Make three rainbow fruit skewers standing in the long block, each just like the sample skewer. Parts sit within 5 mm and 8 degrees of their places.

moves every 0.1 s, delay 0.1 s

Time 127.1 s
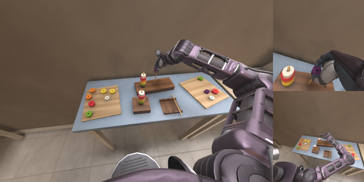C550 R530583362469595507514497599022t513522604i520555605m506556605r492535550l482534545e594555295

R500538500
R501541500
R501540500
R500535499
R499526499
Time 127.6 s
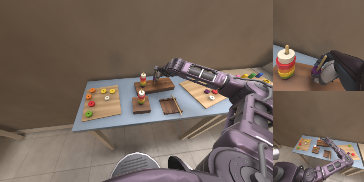C550 R530603363469595507514497599021t513522604i520555605m506556605r492535550l482534545e594562294

R499516500
R500508500
hold
hold
hold
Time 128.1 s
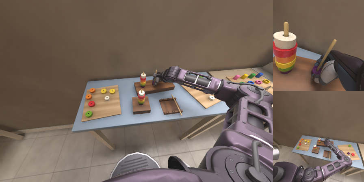C550 R531611363469595507514497599021t513522604i520555605m506556605r492535550l482534545e594565293

Rt500504499
Rt500501500i500499500m500499500
Rt500499500i500501500m500501500
Rt500497500i500504500m500504500
Rt500497500i500505500m500504500
Rt500497500
Rt500499500i500504500m500502500r500500502l500500501
Rl500500502
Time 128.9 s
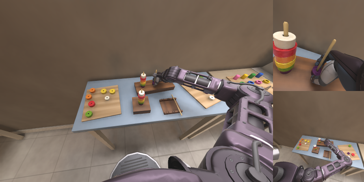C550 R531611363469595507514497599030t513518604i520559606m506560605r492535550l482534545e594565293

R499498499l500500503
R503492499r500500502l500500501
R509485499t500497500i500503500m500503500l500500501
R525483502500501500500r500500502l500500501e513488487
R541485505500503500500r500499503l501499503e518486480
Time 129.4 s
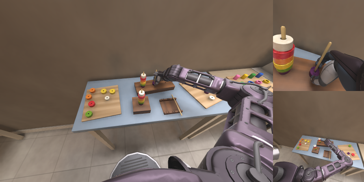C550 R533608363469595507514497599033t513517604i520563606m506562605r492535553l481534547e595564292

R551490507500507500500r500500501l500500501e518488478
R555494509500511501500r500499501l500500501
R555498510500514501500l500499501
R555500510500515501500l501499501
R555500510501515501500
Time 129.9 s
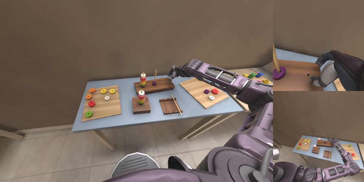C550 R559604367469594512529497596037t513515604i520565606m506564605r492534555l482533550e603559283

R555500510501515501500
R555501510500515501500
R554502510500515501500
R553501510500515501500
R554502510500515501500
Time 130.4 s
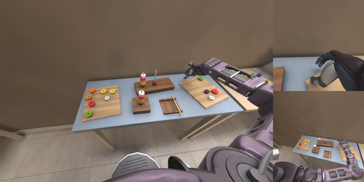C550 R589604373471593520554498584037t513515604i520565606m506564605r492534555l482533550e605558278

R554504510500514501500
R553505510500513501500
R548509509500510500500e490504516
R541514508500506499500e487505519
R527514505501503499500
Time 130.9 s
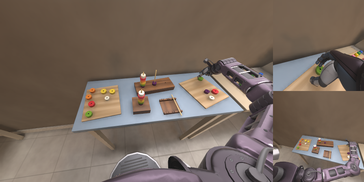C550 R617607378474593526572501569037t513515604i520565606m506564605r492534555l482533550e602560283

R513513502
R503507500
R499502500
hold
hold
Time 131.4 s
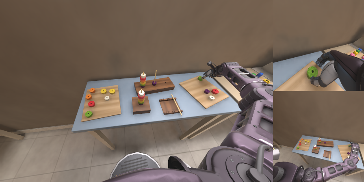C550 R625613380475593528574500567038t513515604i520565606m506564605r492534555l482533550e599562287

hold
R499499499
R498502500
R496507502
R495511503
R496511502
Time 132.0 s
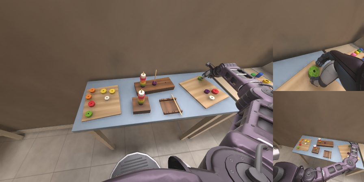C550 R625615381475593528574500567038t513515604i520565606m506564605r492534555l482533550e598563288

R497507501
hold
hold
R498499499t500504501i500494500m500495500
hold
Rt500505500i500494500m500495500
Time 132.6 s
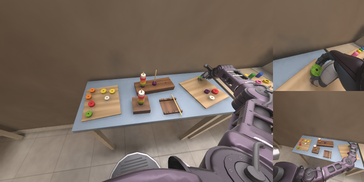C550 R624618381475593528574500567036t513515604i520564606m506563605r492534555l482533550e597565290

Rt499501500i500494500
Rt500503499i499498499
Rt500508499i499497499m500497499r500500498l500500498
Rt501509498i499499499
Ri500497500r500500497l500500498
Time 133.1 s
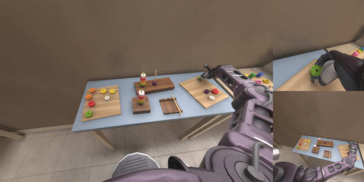C550 R624618382475593528574500567029t513517605i520558605m506559605r492534555l482533550e597565290

Rl500500498
Rt500506499i500496499m499496499r500500498
Rr500500498l500501498
hold
hold
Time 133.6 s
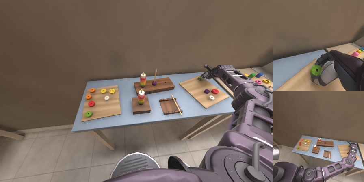C550 R624618382475593528574500567028t513519604i520558605m505559605r492534551l482533547e597565290

Rr500501499l500501499
R498498499
hold
hold
hold
R498491498
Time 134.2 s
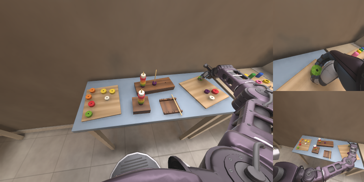C550 R624617382475593528574500567028t513519604i520558605m505559605r492535550l482534545e597565290

R495483497
R483474495500499500500
R469469493500497500500
R459469491500493500500
R454474490500490501500
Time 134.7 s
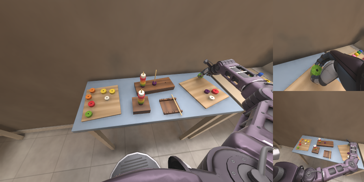C550 R617608380475593527573500569028t513519604i520558605m505559605r492535550l482534545e601560285

R451478490500488501500
R450479490500486500500
R449480490500486500500
R449481490499486501500
R448481490499486501500
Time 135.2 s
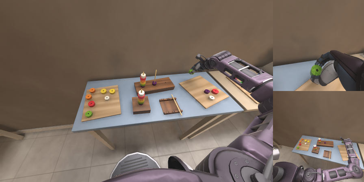C550 R592596375470593522557499582028t513519604i520558605m505559605r492535550l482534545e605557279

R448481490500486501500
R449482490500486500500e497495507
R449482490500486500500e495494509
R449482490500487500500
R449482490500487501500
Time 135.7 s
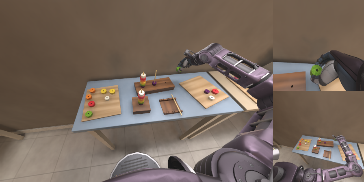C550 R565587370465593513534500594028t513519604i520558605m505559605r492535550l482534545e603555282

R449483490500488501500
R449486490500489500500
R452489490500492500500
R457493491
R469498493e490497513
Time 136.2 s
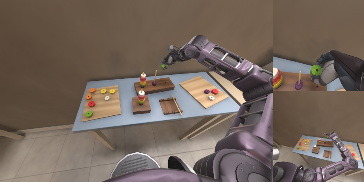C550 R539579365463593506515500599028t513519604i520558605m505559605r492535550l482534545e597554291

R481501496500499500500
R491501497
R497500498
hold
hold
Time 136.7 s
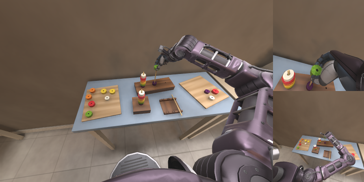C550 R530579363463593505514500599028t513519604i520558605m505559605r492535550l482534545e594553295

hold
hold
R500500500
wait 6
R498501499501500499500
R497503499501500497500
R498506499
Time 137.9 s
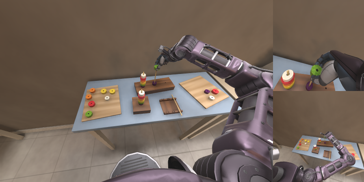C550 R530579363463593506514499599028t513519604i520558605m505559605r492535550l482534545e594553295

R499509499501500499500
R500518498
R500527498
R501539499
R501546499
